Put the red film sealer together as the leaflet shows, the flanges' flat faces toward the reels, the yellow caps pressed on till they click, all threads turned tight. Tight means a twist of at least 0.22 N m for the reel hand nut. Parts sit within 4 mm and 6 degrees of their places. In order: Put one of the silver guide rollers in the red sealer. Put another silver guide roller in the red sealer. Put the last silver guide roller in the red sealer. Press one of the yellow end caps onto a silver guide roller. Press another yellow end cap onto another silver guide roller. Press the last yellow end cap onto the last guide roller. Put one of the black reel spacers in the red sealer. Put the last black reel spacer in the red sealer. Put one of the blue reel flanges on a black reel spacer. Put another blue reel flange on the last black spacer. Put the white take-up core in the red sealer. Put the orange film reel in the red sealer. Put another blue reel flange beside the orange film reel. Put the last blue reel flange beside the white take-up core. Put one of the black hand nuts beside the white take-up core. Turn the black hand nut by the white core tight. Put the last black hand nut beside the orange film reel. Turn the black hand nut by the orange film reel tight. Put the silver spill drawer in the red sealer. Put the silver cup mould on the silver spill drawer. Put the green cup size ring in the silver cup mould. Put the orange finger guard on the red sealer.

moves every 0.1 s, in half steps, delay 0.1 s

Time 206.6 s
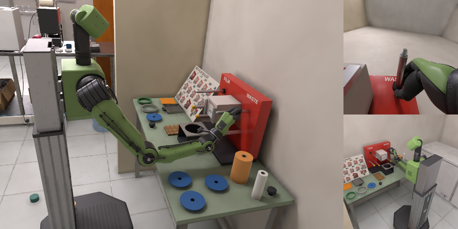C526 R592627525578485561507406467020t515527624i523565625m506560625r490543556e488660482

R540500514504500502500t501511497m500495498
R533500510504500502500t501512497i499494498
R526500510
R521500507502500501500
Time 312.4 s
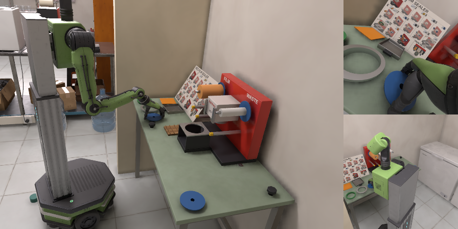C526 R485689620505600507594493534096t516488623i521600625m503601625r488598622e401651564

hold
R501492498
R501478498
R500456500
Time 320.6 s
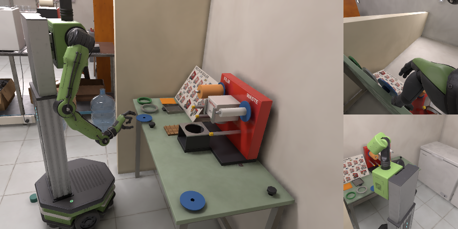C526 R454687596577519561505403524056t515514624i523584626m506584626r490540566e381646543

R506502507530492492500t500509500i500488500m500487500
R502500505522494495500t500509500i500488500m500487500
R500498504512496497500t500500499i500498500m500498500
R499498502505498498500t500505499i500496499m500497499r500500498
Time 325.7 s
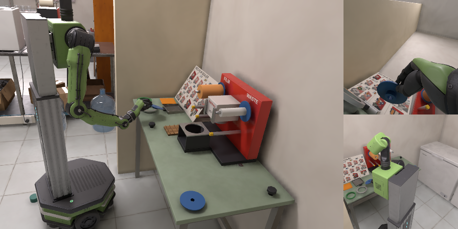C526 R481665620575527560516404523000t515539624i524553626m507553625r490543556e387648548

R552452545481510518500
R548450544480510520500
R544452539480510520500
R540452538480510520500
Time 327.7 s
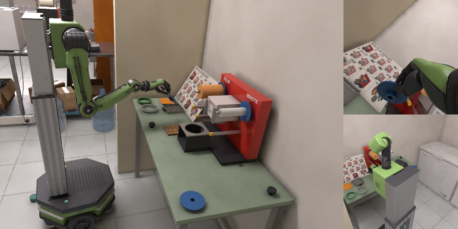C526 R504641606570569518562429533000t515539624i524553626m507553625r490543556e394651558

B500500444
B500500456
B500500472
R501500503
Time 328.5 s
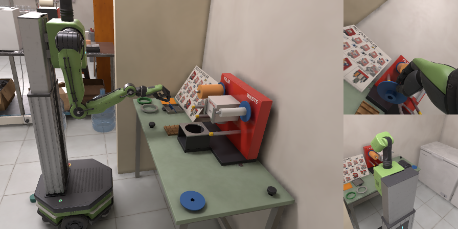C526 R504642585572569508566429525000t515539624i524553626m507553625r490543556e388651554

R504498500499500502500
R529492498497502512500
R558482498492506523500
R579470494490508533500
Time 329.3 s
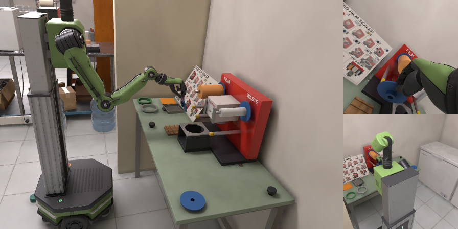C526 R528630582539592493590464523000t515539624i524553626m507553625r490543556e430636562

R569414503489502550500
R553428509492498542500
R534450511493496530500
R517470510496496518500
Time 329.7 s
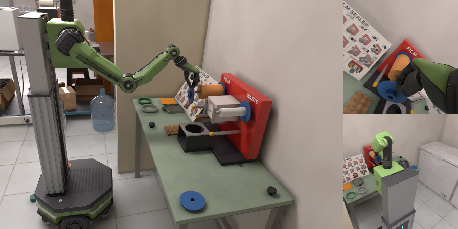C526 R539615584508599487597495525000t515539624i524553626m507553625r490543556e454610569

R508482506498498510500
R503492503
hold
hold
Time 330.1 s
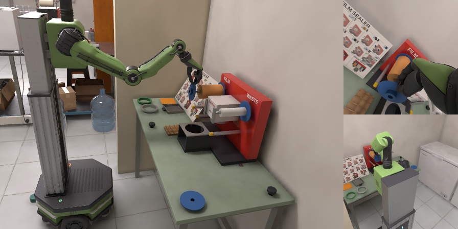C526 R539613584504599486596500527000t515539624i524553626m507553625r490543556e456605570

R500498500
hold
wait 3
R497502501499498493500
R495502502499496487500
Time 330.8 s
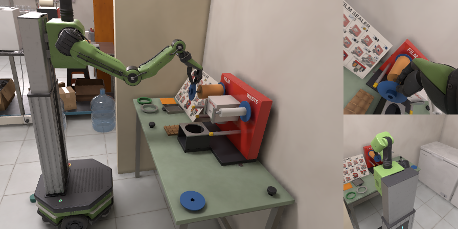C526 R540613584505599486596499527000t515539624i524553626m507553625r490543556e455606570

R492502503498494484500
R494500504498494484500
R504500506
R515500507502500496500
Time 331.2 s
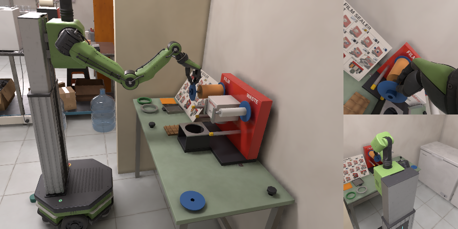C526 R539613585516598485595489531000t515539624i524553626m507553625r490543556e452612570

R522500505
R524500506
R522498505t502515495i498490496
R519498506500500500500
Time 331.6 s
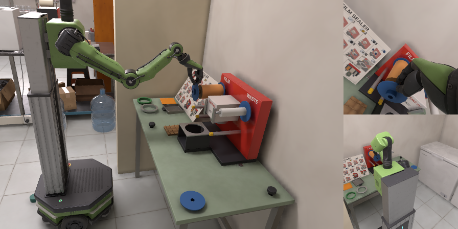C526 R543613586517598486595488530000t515539624i524553626m507553625r490543556e454609570

R513498506
R506500505500500500500
R501498503
R500496500
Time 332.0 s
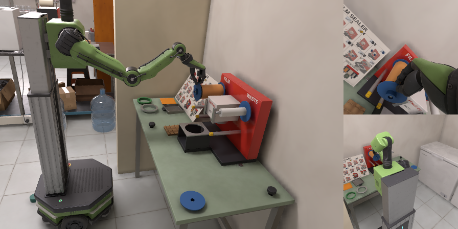C526 R546613587516598487595488531000t515538624i525552626m507553625r490543556e455606571

R501496498
R503498497
hold
R501502498
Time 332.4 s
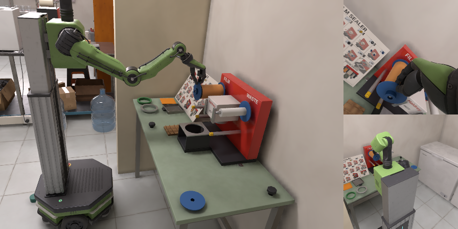C526 R546613587516598487595488530000t516539624i525552626m507553625r490543556e456606571

R500504500
R499506502
R500502504
R500500504
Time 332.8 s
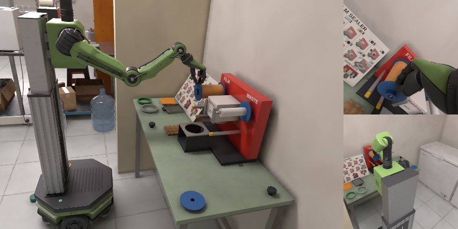C526 R546614587517598487595488530000t515538624i525552626m507553625r490543556e455606571

R505498502
R512498503
R514498504
R512498503
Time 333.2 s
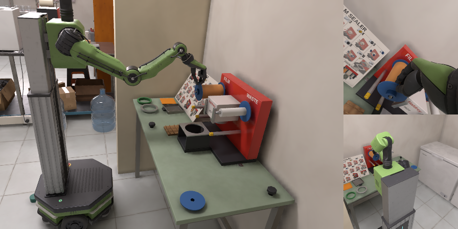C526 R548613587516598487594488531000t515538624i525552626m507553625r490543556e456604571

hold
R502498501501500498500
hold
hold
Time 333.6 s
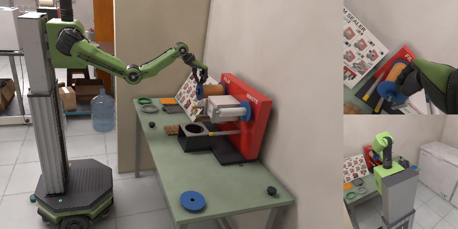C526 R549613587517598487594488530000t516538624i525552626m507552625r490543556e457604571

R502500501500500500500t501508497i498495498m499497498
Rt500501500i500500501m500499500
Rt500499500i500502500m500502500
Rt500498500i500503499m500503500
Rt500497500i500504500m500504500
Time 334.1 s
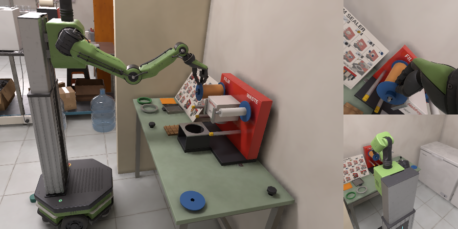C526 R549613588517598487594488530002t516536625i524553626m506554625r490543556e457604571

Rt500494500i499505498m500508500r500499502
Rt500494500i500508500r500498506
Rt500497500i500506500r500498508
Rt500501500
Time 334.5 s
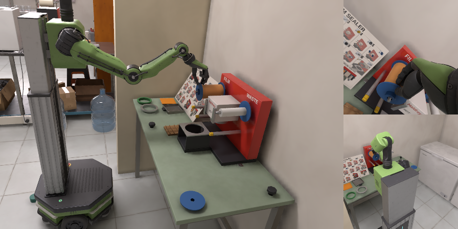C526 R549613588517598487594488530016t515530625i524560625m506561625r490541560e457604571

Rr500500504
R497494501
R497484503r500500502
R489468504499500502500
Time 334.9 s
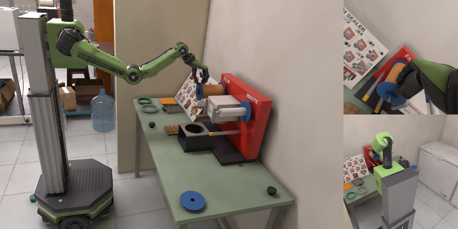C526 R549613588517598487594488530016t515531625i524562626m506562625r490541565e457603572

R477454503500500504500
R455472497499500508500
R427518487499502513500
R412562480498504510500
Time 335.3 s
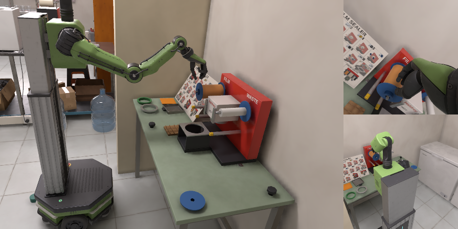C526 R541606588513598487595492531016t515531625i524562626m506562625r490541566e455606571

R411584478499504502500
R417586480501504492500
R426574484505504485500
R448548490504502486500
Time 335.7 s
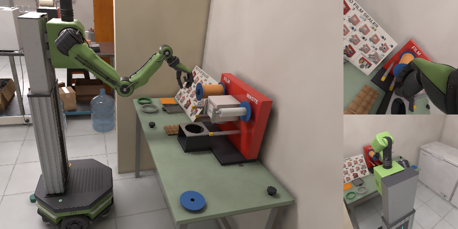C526 R523623583515598487595489528016t515531625i524562626m506562625r490541566e439629566

R477522496501500494500
hold
hold
hold
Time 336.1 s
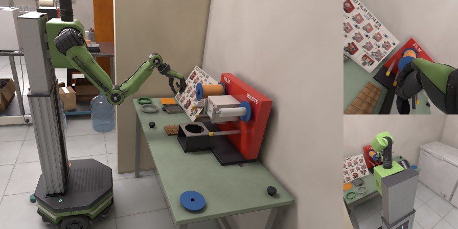C526 R519628582520597488595484527016t515531625i524562626m506562625r490541566e435632565

Rt499498500i500504500m500501500
Rt499483502i501522500m500512501r500500506
Rt499459498i500540496m500536499r499509529
Rt500444487i499551487m498554490r497547547
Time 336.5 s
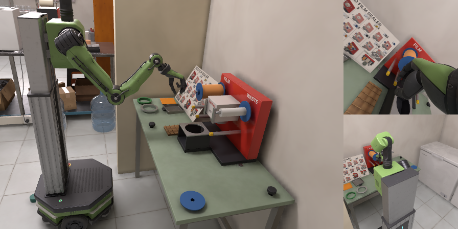C526 R519628582519597488595484527038t514521626i525577626m507570626r490540571e435632565

Rt498454483i497541484m498551483r499575534
Rt500472484i497523488r499572508
Rt501489491i498512492m499514491
Rt502496495r500516493
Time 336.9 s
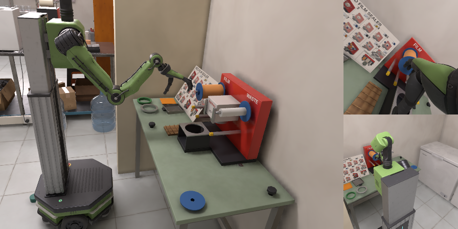C526 R519628583519597488595485527096t514466609i522625610m505628611r488618612e435632565

Rr500509494
B500500498
B500500492
B500500483
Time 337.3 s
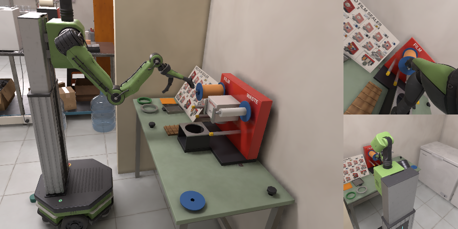C526 R519628582519597488595484527096t516464606i521630607m504631608r488630605e435632565

B500500473
R499500497 B500500465
B500500458
R498498499 B500500451
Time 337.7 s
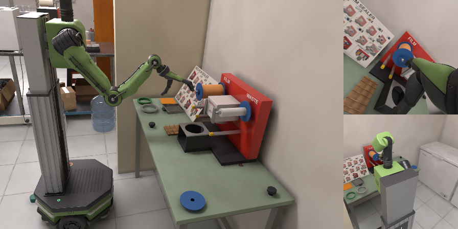C526 R517628567518597486597485518096t516464606i521630607m504631608r488631604e431632556

B500500443
R498500499 B500500437
B500500431
B500500428
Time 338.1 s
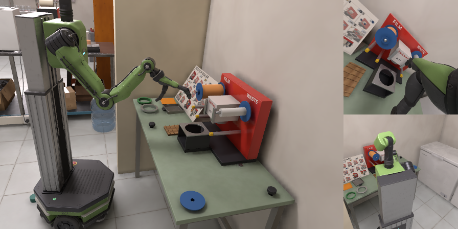C526 R508628539515597483599485501096t516464606i521630607m504631608r488631604e421632543

B500500424
B500500421
R499498497 B500500418
B500500417
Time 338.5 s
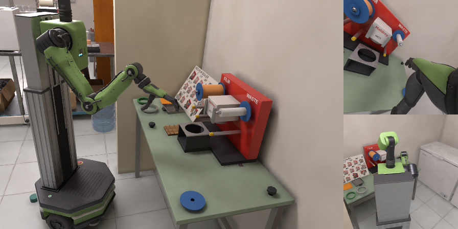C526 R490628505511597480596485478096t516464606i521630607m504631608r488631604e406632528

B500500418
B500500420
B500500421
R500500500 B500500424
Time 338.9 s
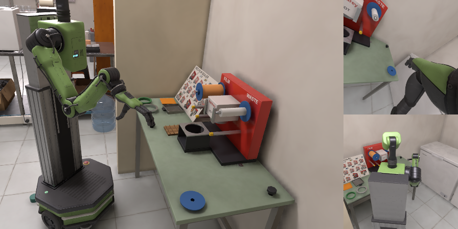C526 R463627474506597478588485455096t516464606i521630607m504631608r488631604e388632518

B500500428
B500500433
B500500438
B500500445
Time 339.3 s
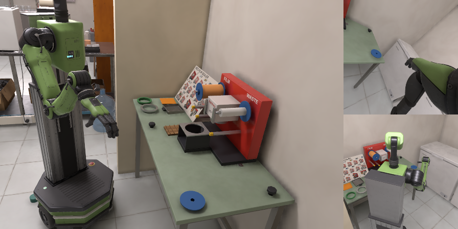C526 R437627456501597477578485439096t516464606i521630607m504631608r488631604e374632513

R502500501 B500500452
B500500460
B500500468
B500500476
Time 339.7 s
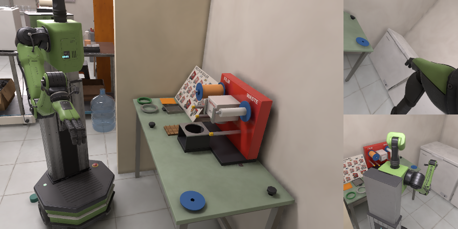C526 R413628444498597477567485427096t516464606i521630607m504631608r488631604e359632511

R502500501 B500500484
hold
R502500501 B504500499
B512500501
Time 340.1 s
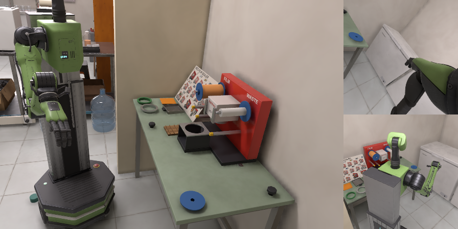C526 R407627442497597477564484425096t516464606i521630607m504631608r488631604e357632511

B522500501
B531500501
B540500500
B547500500
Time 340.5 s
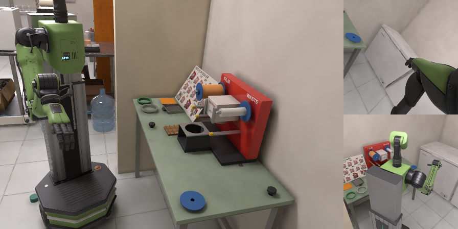C526 R414627434497597477564484425096t516464606i521630607m504631608r488631604e365632501

B553500500
B559500500
B563500500
B567500501
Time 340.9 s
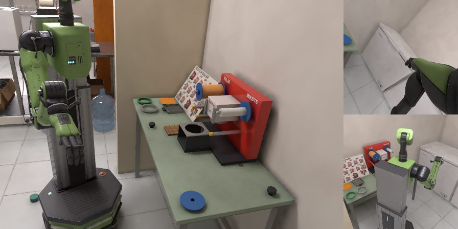C526 R429627415497597477564484425096t516464606i521630607m504631608r488631604e380632481

B568500501
B569500500
B568500500
B565500500
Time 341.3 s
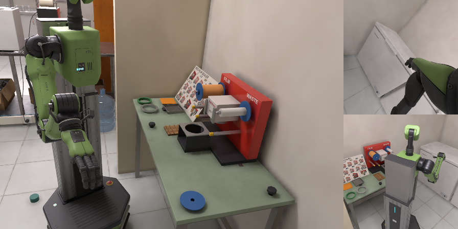C526 R447628391497597477564485425096t516464606i521630607m504631608r488631604e399632457

B561500500
B557500500
B551500500
B544500500
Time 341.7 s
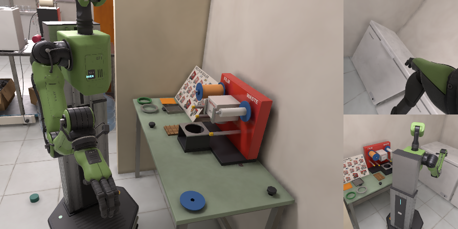C526 R463628370497597478564485425096t516464606i521630607m504631608r488631604e414632437

B536500500
B527500500
B518500500
B509500500
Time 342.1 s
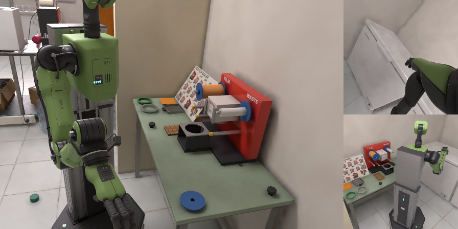C526 R472628358497597478564485425096t516464606i521630607m504631608r488631604e422632427

B502500504
B499500514
B500500527
R504500502 B500500539
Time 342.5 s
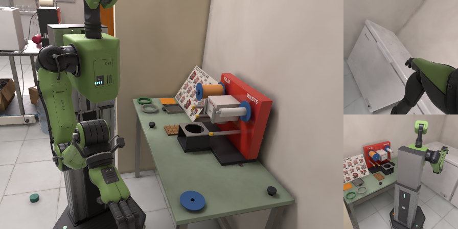C526 R476627359498597477566484427096t516464606i521630607m504631608r488631604e425632427

R504502500500500500500 B500500549
R502500501 B500500559
B500500566
R502500501 B500500572
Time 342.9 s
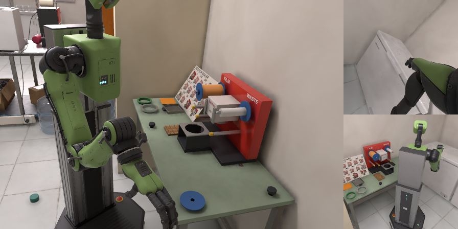C526 R501627370502597477577484438096t516464606i521630607m504631608r488631604e440632429

B500500575
R502500501 B500500576
B500500576
B500500572
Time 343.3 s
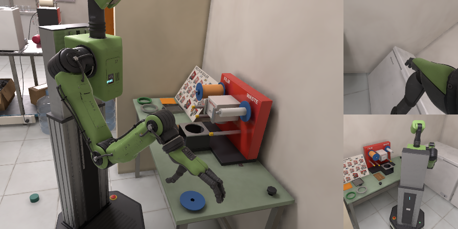C526 R531628392507597478589484457096t516464606i521630607m504631608r488631604e459632436

B500500568
B500500560
B500500552
B500500541
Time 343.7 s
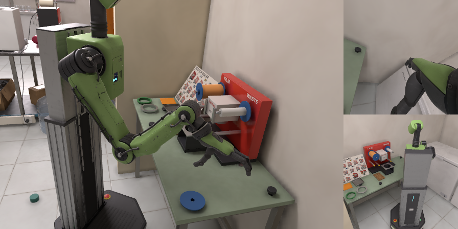C526 R553628417511597480596484476096t516464606i521630607m504631608r488631604e473632445

R498498499 B500500530
B500500518
R498500499
hold
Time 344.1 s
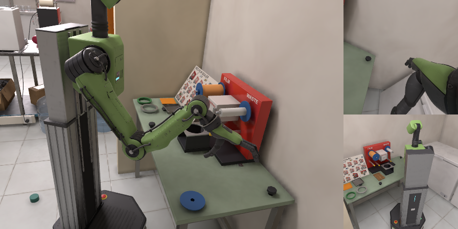C526 R560627428512597481597484483096t516464606i521630607m504631608r488631604e477632449

hold
R500500500
hold
hold
